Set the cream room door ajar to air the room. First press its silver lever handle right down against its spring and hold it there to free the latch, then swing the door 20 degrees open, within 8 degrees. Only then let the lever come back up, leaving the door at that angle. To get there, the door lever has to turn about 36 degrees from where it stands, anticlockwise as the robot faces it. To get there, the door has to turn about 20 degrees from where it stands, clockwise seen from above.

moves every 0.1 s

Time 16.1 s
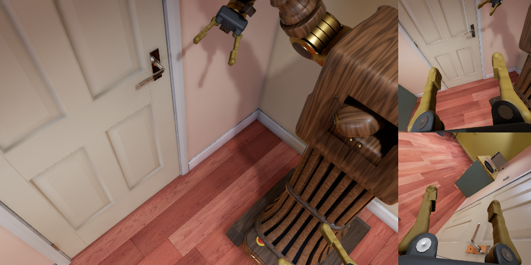C555 R512662430454532417415457531100e526582440 L551668300444516582582498557100e637604269

R502500501500500500460 L502499502
R495504503502501501460
R486511505505503502460
R474521507509505503468
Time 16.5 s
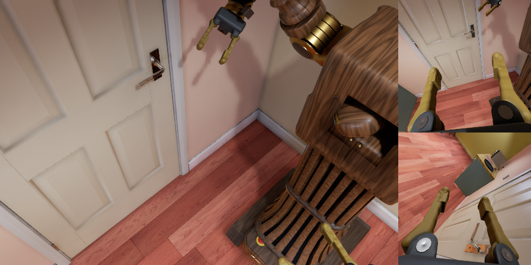C555 R509664430452534419416455531049e525583439 L551668300444516582582498557100e637604270

R464531509513508504500
R458537510516510506500
R457540510517512507500
R459539510518513508500
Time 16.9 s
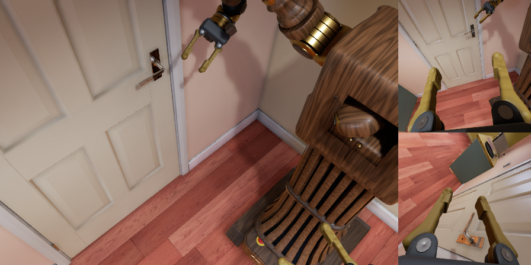C555 R495676433442543431423445531047e520587437 L551668300444516582582498557100e637604270

R463538510519513509500
R467535509519513510500
R471533509519513511500
R475531508518514511500
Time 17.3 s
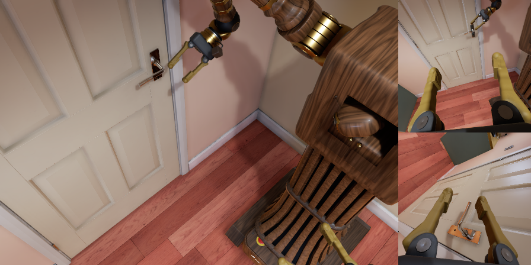C555 R483688435428548450434430528047e515593436 L551668300444516582582498557100e637604270

R479528508518514512500
R482525507518514512500
R484522507518514512500
R486519506517514513500
